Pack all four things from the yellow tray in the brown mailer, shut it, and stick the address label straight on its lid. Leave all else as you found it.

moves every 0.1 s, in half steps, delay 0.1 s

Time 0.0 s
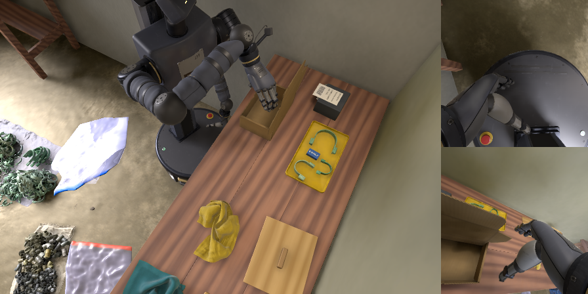C562 R529704410500600500564500423096t515488623i521606624m504606625r487607622l472604602e457669372 L478886479426567492436433537096t515512623i521394624m504394625r487393622l472395602e478777541

hold
R500496500 L500496500
R500486500e500486500 L500486500e500486500
R500474500e500472500 L500474500e502472499
R500462500e500462500 L500464500e502462499
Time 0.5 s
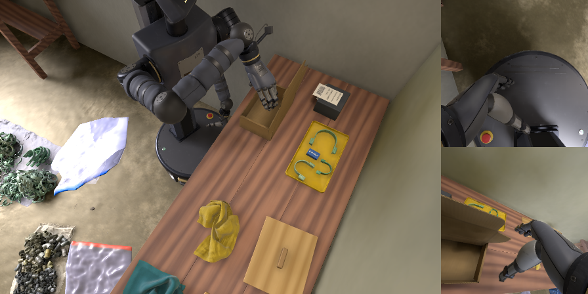C562 R529701410500600500564500423096t515488623i521606624m504606625r487607622l472604602e457668372 L478883479426566492436433537096t515512623i521394624m504394625r487393622l472395602e477776541

R500454500e498458501 L500454500e497456504
R500450500e499456503 L500450500e496454505
R498452501e498456501 L500452500e497456504
R500458500e500458500 L500456500e498458501
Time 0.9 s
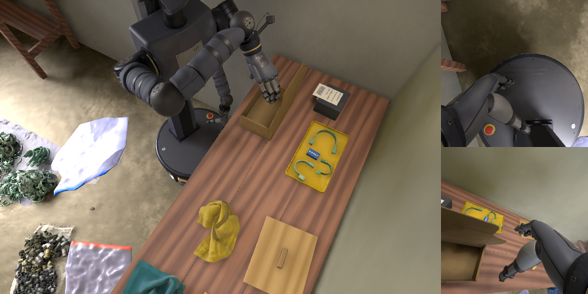C562 R529691410500600500564500423096t515488623i521606624m504606625r487607622l472604602e457658372 L478873479426567493436433537096t515512623i521394624m504394625r487393622l472395602e477767542

R500460500e500460500 L500460500e500460500
R500460500e500462500 L500462500e500460500
R500460500e500460500 L500462500e500460500
R500462500e500460500 L498460501e500460500
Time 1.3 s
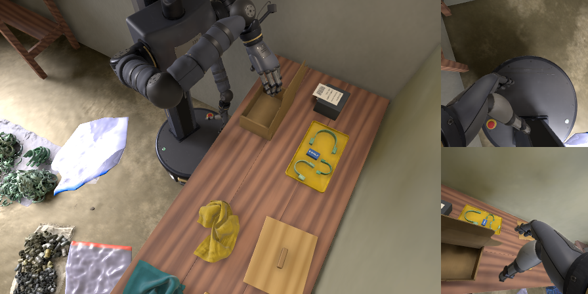C562 R529682410500600500564500423096t515488623i521606624m504606625r487607622l472604602e457649373 L478864479426567493436433537096t515512623i521394624m504394625r487393622l472395602e477757542

R500462500e499462498 L500462500e502460499
R500462500e499462498 L500462500e502460499
R500462500e500460500 L500460500e502460499
R500460500e500460500 L500460500e500460500
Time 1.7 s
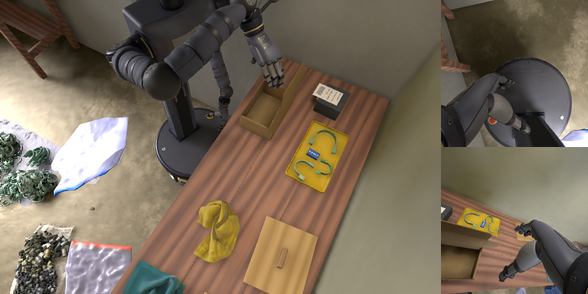C562 R529673410500600500564500423096t515488623i521606624m504606625r487607622l472604602e457640372 L478855479426566492436433537096t515512623i521394624m504394625r487393622l472395602e477749542

R500462500e499462498 L500464500e501462497
R500474500e501468497 L500474500e505466493
R499488498 L500488500e506482494
R499498498
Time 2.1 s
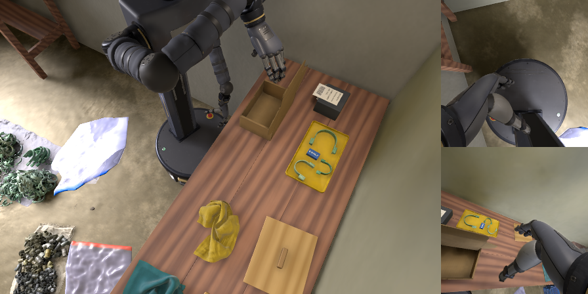C562 R529666410500600500564500423096t515488623i521606624m504606625r487607622l472604602e457632372 L478848479426566492436433537096t515512623i521394624m504394625r487393622l472395602e477740541

hold
hold
L500498500
hold
B500500497
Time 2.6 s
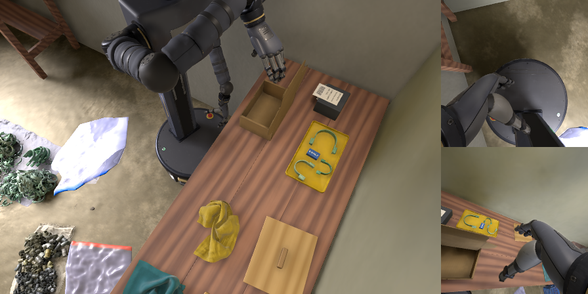C562 R529666410500600500564500423096t515488623i521606624m504606625r487607622l472604602e457631372 L478848479426567492436433537096t515512623i521394624m504394625r487393622l472395602e478740541

B499500491
B498500482
R498498501 B498500474
R497498499 B497500466
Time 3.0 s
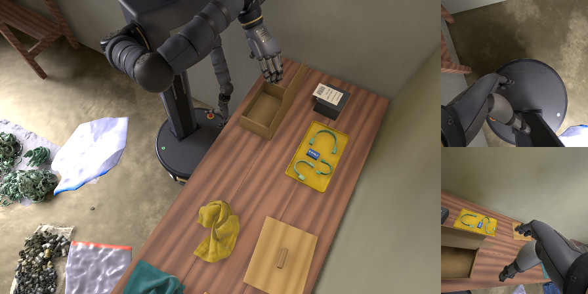C562 R526666407500600500561500421096t515488623i521606624m504606625r487607622l472604602e454631372 L477848478425566495438433540096t515512623i521394624m504394625r487393622l472395602e479740540

B496500459
B495500452
B495500445
B495500439
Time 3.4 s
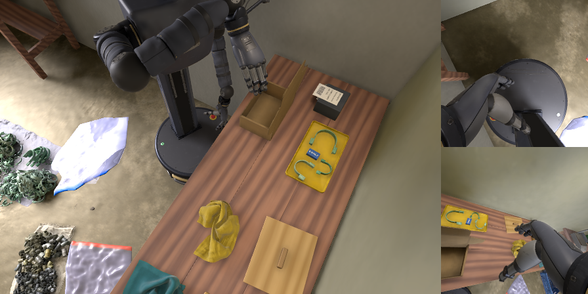C562 R515666398500600500550500413096t515488623i521606624m504606625r487607622l472604602e439631373 L476848475425566505443433548096t515512623i521394624m504394625r487393622l472395602e485740537

R497500499 B494500434
B493500430
B493501426
B493501423
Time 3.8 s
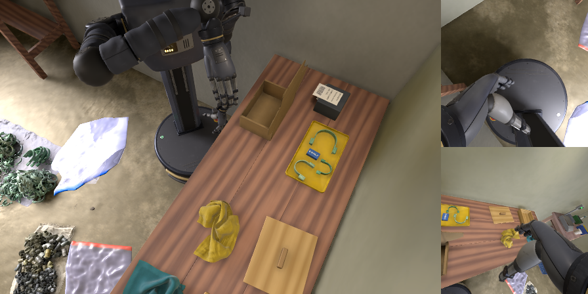C562 R494666387500600500531500405096t515488623i521606624m504606625r487607622l472604602e416631378 L472848471428566521454433558096t515512623i521394624m504394625r487393622l472395602e494740530

B493501421
B493501420
B493501419
B492501419
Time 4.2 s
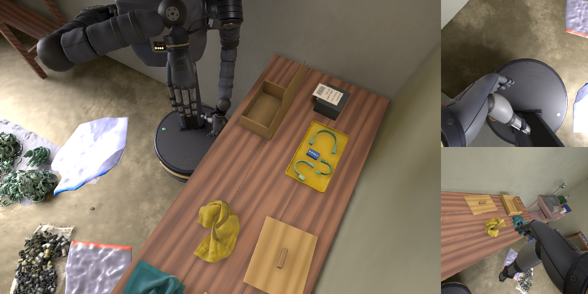C562 R468666381500600500507500400096t515488623i521606624m504606625r487607622l472604602e390631391 L467848467435566538470433568096t515512623i521394624m504394625r487393622l472395602e503740519

B492501421
B493501423
B494501426
B494501430
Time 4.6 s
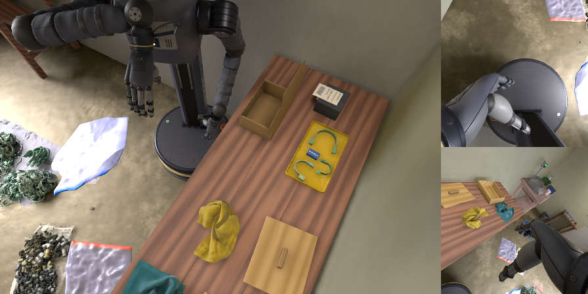C562 R441666381500600500482500402096t515488623i521606624m504606625r487607622l472604602e368631410 L462848465447567552487433573096t515512623i521394624m504394625r487393622l472395602e509740506

B494501434
B494501439
R501498502 B495501445
B496500452
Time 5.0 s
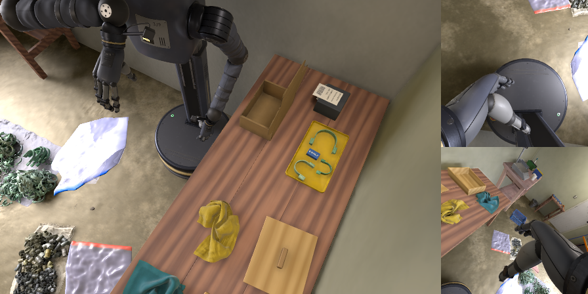C562 R420666386500600500463500407096t515488623i521606624m504606625r487607622l472604602e354631430 L457848464458567562502433574096t515512623i521394624m504394625r487393622l472395602e511740495

B496500459
B497500465
R502500499 B498500473
B498500481
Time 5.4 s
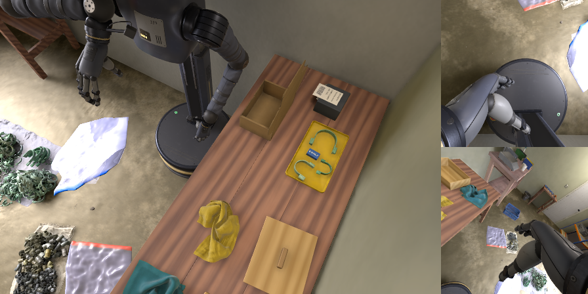C562 R408666391500600500452500412096t515488623i521606624m504606625r487607622l472604602e347631443 L454848464466567566511433573096t515512623i521394624m504394625r487393622l472395602e512740487

R502500499 B499500489
B502500496
R502500499 B509500500
B519500501
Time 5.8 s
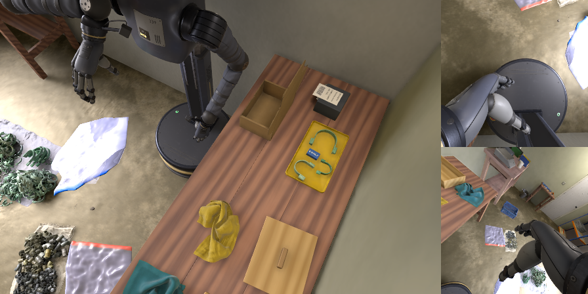C562 R405666392500600500450500414096t515488623i521606624m504606625r487607622l472604602e345631447 L453848464468567567513433573096t515512623i521394624m504394625r487393622l472395602e511740485

B530500500
B540500498
B548500498
B555500498
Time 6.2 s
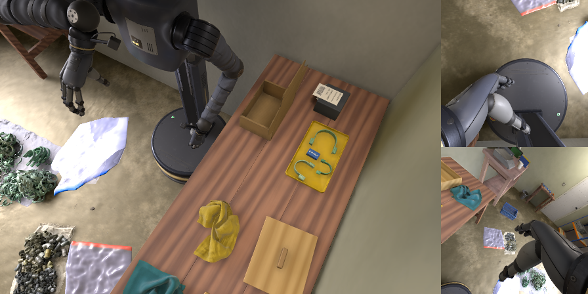C562 R398666379500600500450500413096t515488623i521606624m504606625r487607622l472604602e339631436 L446848451467567567513433573096t515512623i521394624m504394625r487393622l472395602e505740475

B560500498
B563500499
B565500499
B565500499
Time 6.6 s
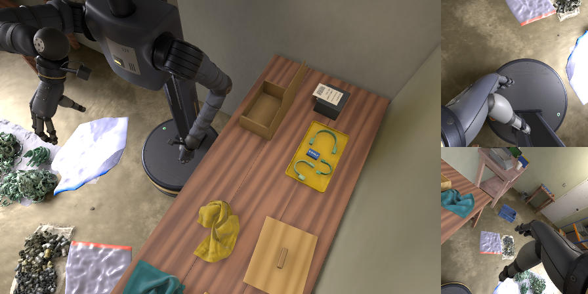C562 R384666355500600500450500414096t515488623i521606624m504606625r487607622l472604602e326631414 L432848427468567567513433573096t515512623i521394624m504394625r487393622l472395602e492740452

B562500499
B556500500
B550500500
B543500500
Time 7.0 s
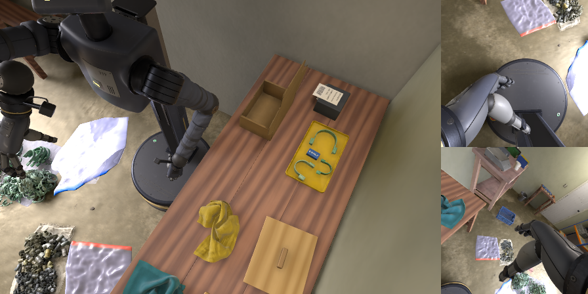C562 R370666332500600500450500414096t515488623i521606624m504606625r487607622l472604602e312631390 L418848404468566568513433573096t515512623i521394624m504394625r487393622l472395602e478740428

B534500500
B523500500
B512500500
B503500502
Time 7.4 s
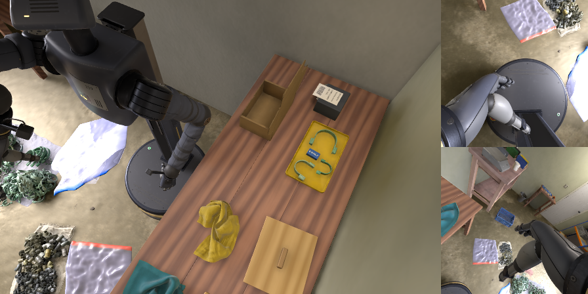C562 R363666320500600500449501414096t515488623i521606624m504606625r487607622l472604602e304631377 L412848392468566568513432573096t515512623i521394624m504394625r487393622l472395602e470740414

B500500506
B500500512
B501500519
B502500524
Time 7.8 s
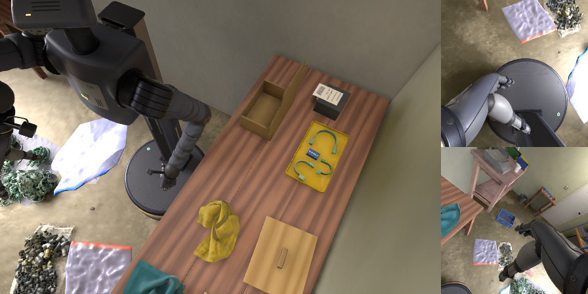C562 R366666320500600500451500413096t515488623i521606624m504606625r487607622l472604602e305631375 L412848393466567567512433573096t515512623i521394624m504394625r487393622l472395602e470740414

B503500529
B504500534
R503500501 B504500539
R502500499 B504500543
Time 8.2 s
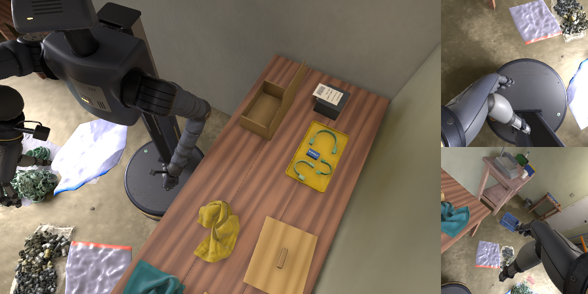C562 R375666316500600500460500408096t515488623i521606624m504606625r487607622l472604602e309631365 L415848393460567563505433574096t515512623i521394624m504394625r487393622l472395602e470740419

B505500548
B506500553
B506500557
B506500561
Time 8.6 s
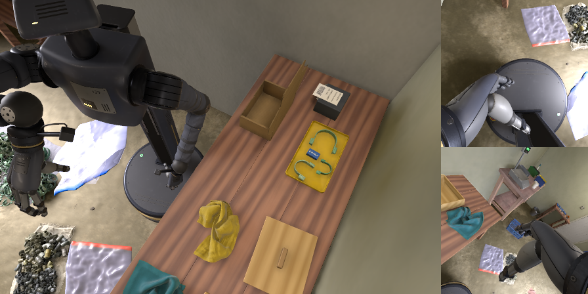C562 R392666311500600500474500403096t515488623i521606624m504606625r487607622l472604602e318631350 L418848393451567556493433574096t515512623i521394624m504394625r487393622l472395602e469740427

B506500565
R503500501 B506501569
B507501572
B508501574
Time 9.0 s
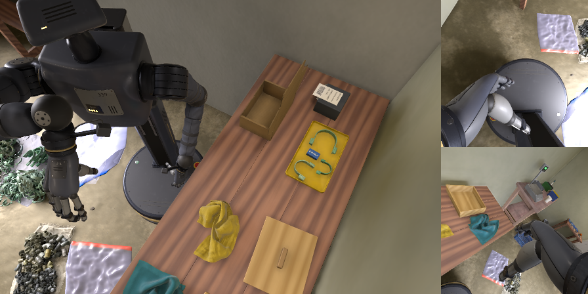C562 R414666309500600500495500400096t515488623i521606624m504606625r487607622l472604602e333631332 L423848394440567545478433571096t515512623i521394624m504394625r487393622l472395602e466740438

B508501576
B508501579
L501500502 B508501581
B508501582
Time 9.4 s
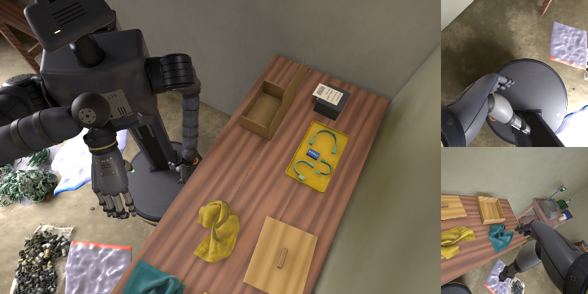C562 R440666311500600500519500402096t515488623i521606624m504606625r487607622l472604602e355631315 L428848397431567529462433564096t515512623i521394624m504394625r487393622l472395602e459740450

B508501583
B508501583
B508501583
B508501583
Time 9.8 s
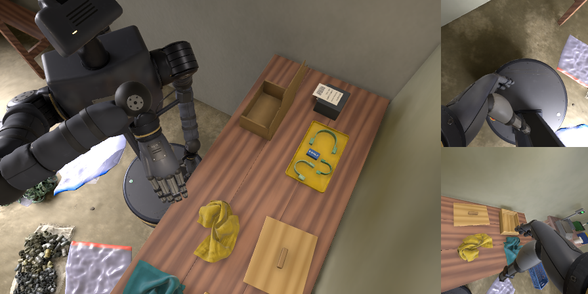C562 R466666322500600500544500410096t515488623i521606624m504606625r487607622l472604602e383631304 L433848401426566511447433552096t515512623i521394624m504394625r487393622l472395602e450740460

B508501583
B508501582
B508501580
B508501578
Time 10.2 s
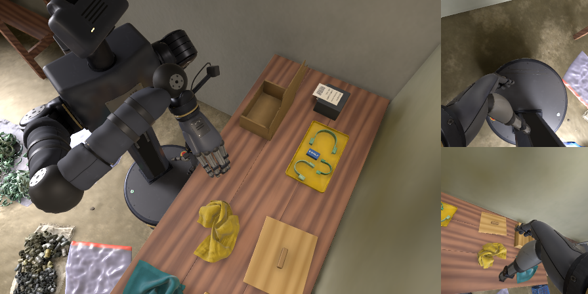C562 R489666338500600500565500424096t515488623i521606624m504606625r487607622l472604602e413631300 L436848407426566492436433536096t515512623i521394624m504394625r487393622l472395602e437740468

B507501577
B507501574
B507501571
B507501568
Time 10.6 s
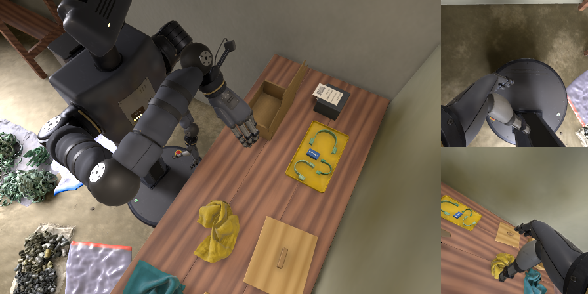C562 R506666358500600500581500441096t515488623i521606624m504606625r487607622l472604602e441631303 L438848412430566474429433520096t515512623i521394624m504394625r487393622l472395602e425740472

B506501565
B506501561
B505501557
B505501552
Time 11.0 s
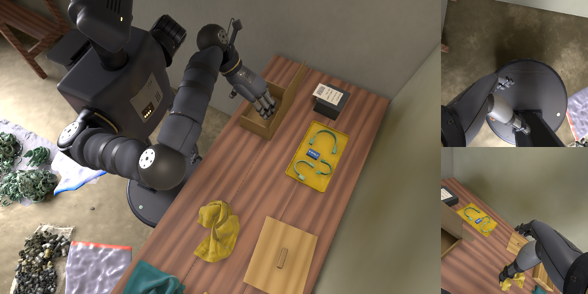C562 R516666377500600500591500459096t515488623i521606624m504606625r487607622l472604602e464631310 L439848417436566461426433506096t515512623i521394624m504394625r487393622l472395602e413740473

B504501548
R499500498 B504501543
B503501538
B503501532
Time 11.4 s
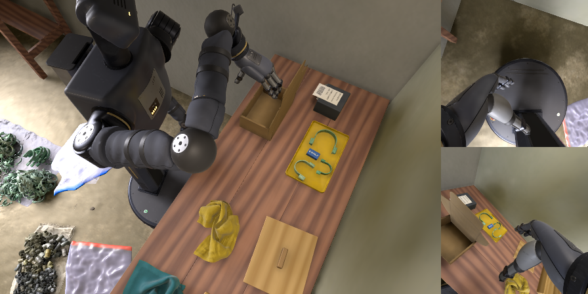C562 R520666392500600500596500472096t515488623i521606624m504606625r487607622l472604602e480631319 L439848420443566452426433495096t515512623i521394624m504394625r487393622l472395602e405740472

R499498498 B503501528
B502501522
B501501516
R499500498 B501501511
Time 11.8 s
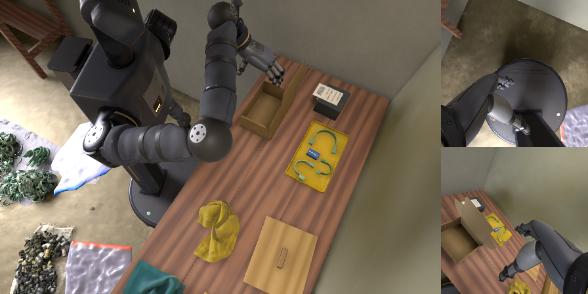C562 R522666400500600500598500480096t515488623i521606624m504606625r487607622l472604602e488631325 L438848422446566448427433490096t515512623i521394624m504394625r487393622l472395602e400740471

B500501506
L502500499
hold
hold
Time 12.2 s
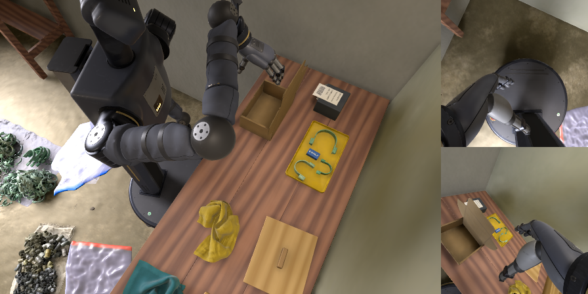C562 R522666401500600500598500481096t515488623i521606624m504606625r487607622l472604602e489631326 L438848422447567447427433488096t515512623i521394624m504394625r487393622l472395602e399740470

hold
B500500500
Ri499500500m500490500r500497501
Ri497500500m500466493r500476499l501488505
Ri495500500m501445471r501442481l505457504
Ri495500500m502450457r502439455l507437481
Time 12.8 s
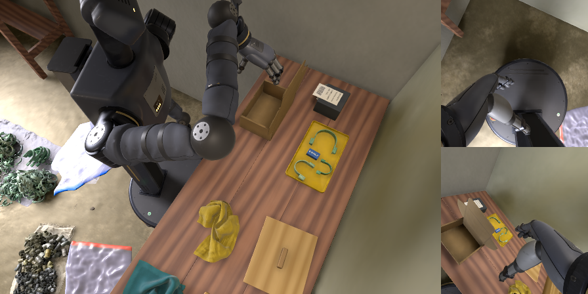C562 R522666401500600500598500481092t515488623i519606624m504584623r487592622l472598605e489631326 L438848422447567447427433488096t515512623i521394624m504394625r487393622l472395602e399740470

Rm502471461r502460450l505449457
Rm501491479l503476457
Rm501498492r501499488
Rm500500494r501500497l501501491
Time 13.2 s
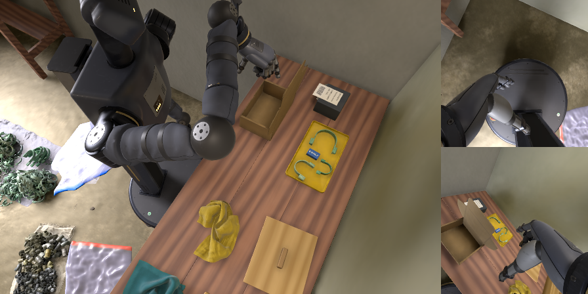C562 R522666401500600500598500481071t515488623i515605624m506544579r489540572l478538566e489631326 L438848422447567447427433488096t515512623i521394624m504394625r487393622l472395602e399740470

Rr501500498
Rr500500498l500501497
Rr500500498
R497502504504500503500r500500498l500500499
R495506507507498505500r500500498
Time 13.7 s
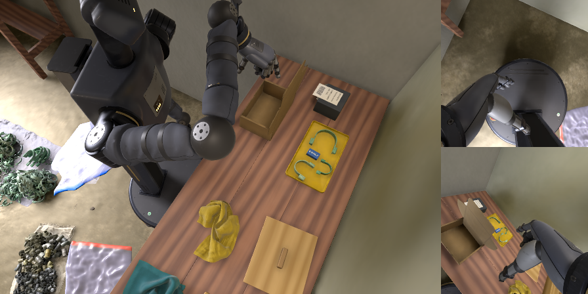C562 R522666401500600500598500481072t515488623i515605624m506544574r490540569l479539560e489631326 L438848422447567447427433488096t515512623i521394624m504394625r487393622l472395602e399740470

R494512510511498508500
R490514515515498512500
R485516519522496516500r500501499
R483516523525496518500
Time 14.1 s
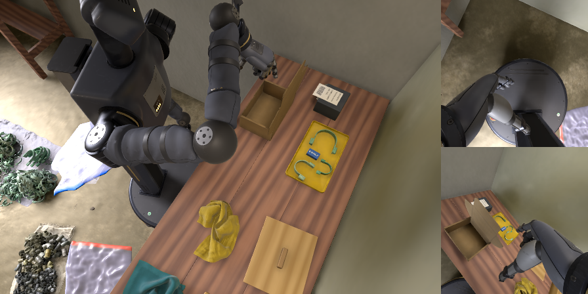C562 R520668404494599508598508483072t515488623i515605624m506544574r490540567l479539560e491635325 L438848422447567447427433488096t515512623i521394624m504394625r487393622l472395602e399740470

R477516526530496523500
R476516526534498525500
R474512527538498530500
R470506529542498532500
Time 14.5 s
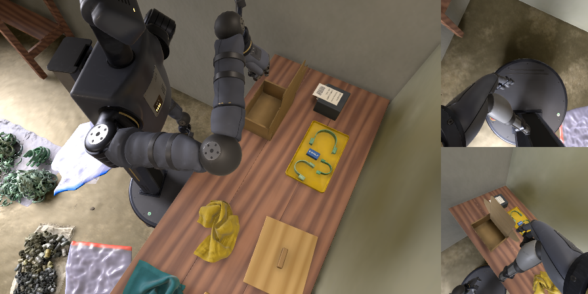C562 R515672411477593530596527489072t515488623i515605624m506544574r490540566l479539560e493644321 L438848422447567447427433488096t515512623i521394624m504394625r487393622l472395602e399740470

R469498528546500535500
R468490526548504540500
R470482520552506543500
R475472513554506546500
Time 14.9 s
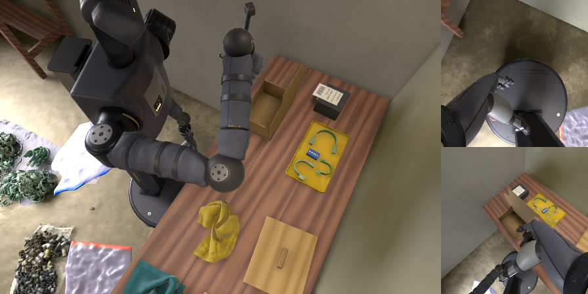C562 R507670418455568558585553503072t515488623i515605624m506544574r490540566l479539560e495658316 L438848422447567447427433488096t515512623i521394624m504394625r487393622l472395602e399740470

R481464503556508550500e490596473
R491456491558510553500e484600479
R499450480558512555500
R510448468558514558500
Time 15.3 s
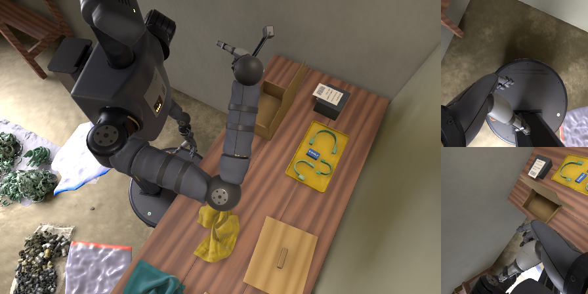C562 R502661420444518581561575526072t515488623i515605624m506544574r490540566l479539560e493679310 L438848422447567447427433488096t515512623i521394624m504394625r487393622l472395602e399740470

R522452452560514561500
R532454436560516563500
R543460419559518564500
R552470405557518565500
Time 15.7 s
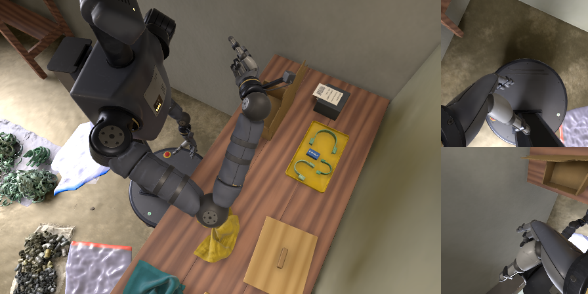C562 R507647410460456581529577556072t515488623i515605624m506544574r490540566l479539560e484700305 L438848422447566447427433488096t515512623i521394624m504394625r487393622l472395602e399740470

R558484392558518567500
R561500380558518567500
R562516370557518565500
R559532363557520565500
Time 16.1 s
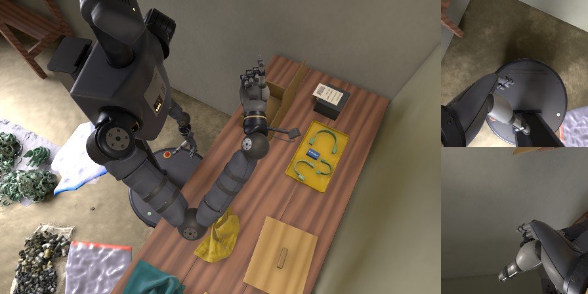C562 R522641385504416554505555584072t515488623i515605624m506544574r490540566l479539560e468718300 L438848422447567447427433488096t515512623i521394624m504394625r487393622l472395602e399739470

R551548357556520563500
R544564357555520561500
R535576357554520560500
R525586360552520556500e400528487
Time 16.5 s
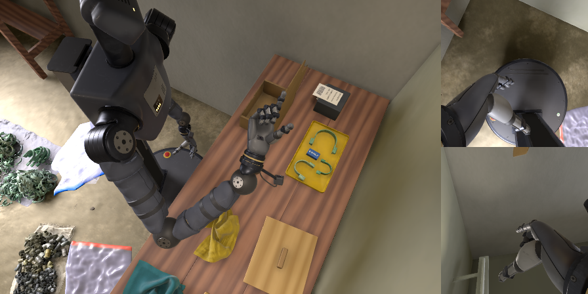C562 R535652351552416513501516599072t515488623i515605624m506544574r490540566l479539560e447730296 L438848422447567447427433488096t515512623i521394624m504394625r487393622l472395602e399739470

R512594365551522554500
R500598371549522551500
R488598379546522548500
R479598391545522546500
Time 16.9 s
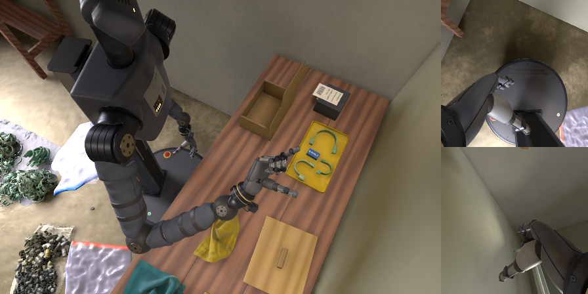C562 R540673319581447475518481596072t515488623i515605624m506544574r490540566l479539560e425734294 L438848422447567447427433488096t515512623i521394624m504394625r487393622l472395602e399740470

R470596400541522544500
R463592409539522540500
R457586419538520539500
R455582427535520536500
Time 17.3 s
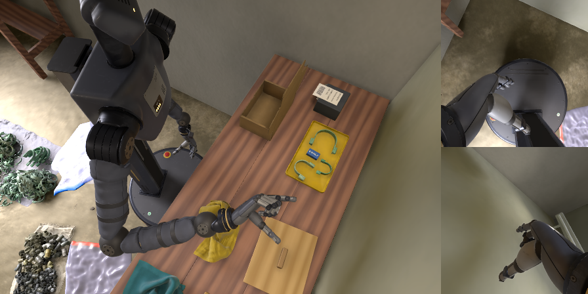C562 R533696295586489450542461582072t515488623i515605624m506544574r490540566l479539560e405731291 L438848422447566447427433488096t515512623i521394624m504394625r487393622l472395602e399740470

R451574438531520533500
R451566447528520531500e448476496
R452560455524518528500
R453554462522516525500
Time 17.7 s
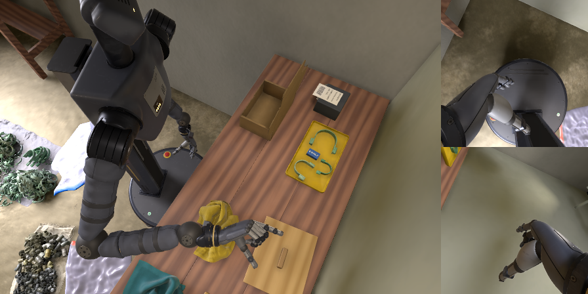C562 R522715280576524440564457564072t515488623i515605624m506544574r490540566l479539560e392725289 L438848422447567447427433488096t515512623i521394624m504394625r487393622l472395602e399740470

R455546467521516523500
R460540471518514522500
R464534478515512519500
R468528483513512516500
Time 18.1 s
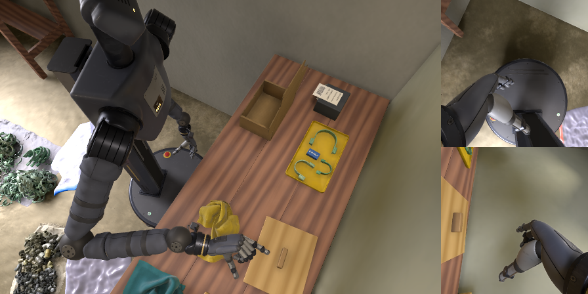C562 R512726273563547438578460549072t515488623i515605624m506544574r490540566l479539560e383718287 L438848422447567447427433488096t515512623i521394624m504394625r487393622l472395602e399740470

R473522487511510512500
R477518490507508510500
R482514491506506508500
R488510495506504506500
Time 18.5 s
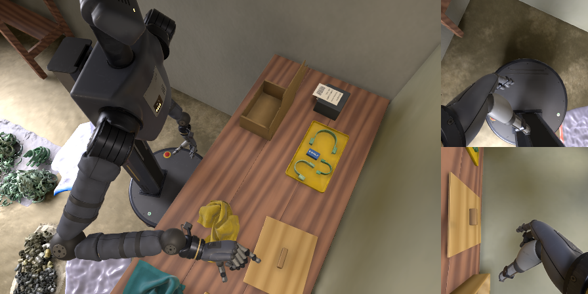C562 R505732270553557438585465540072t515488623i515605624m506544574r490540566l479539560e379715287 L438848422447567447427433488096t515512623i521394624m504394625r487393622l472395602e399740470

R495504498
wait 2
R500500500
hold
B500500504
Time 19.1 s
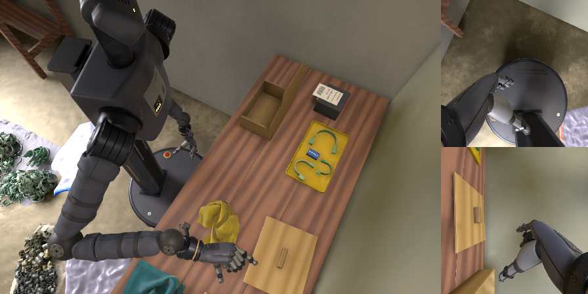C562 R503733269551560438586466537072t515488623i515605624m506544574r490540566l479539560e379714287 L438848422447567447427433488096t515512623i521394624m504394625r487393622l472395602e399740470

B501500513
B502500525
R503500501 B504500537
R504500503 B505500547
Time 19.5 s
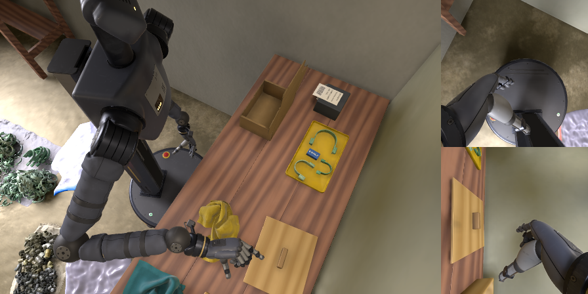C562 R511733274554560441584466542072t515488623i515605624m506544574r490540566l479539560e383714286 L438848424450567445428433485096t515512623i521394624m504394625r487393622l472395602e397740470

B505500555
B505500563
B506500569
R501500502 B507500573
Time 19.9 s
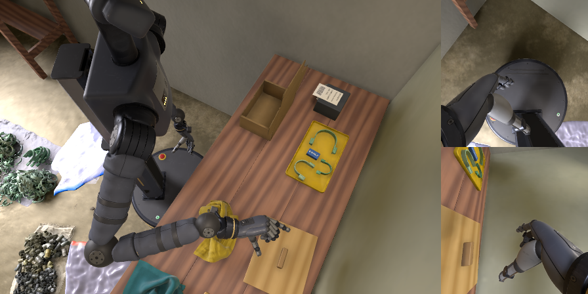C562 R535733294563560452575466556072t515488623i515605624m506544574r490540566l479539560e406714282 L436848428461567436432433472096t515512623i521394624m504394625r487393622l472395602e388740466

B507501575
B507501576
L498500501 B506501574
R498498501 B506501570
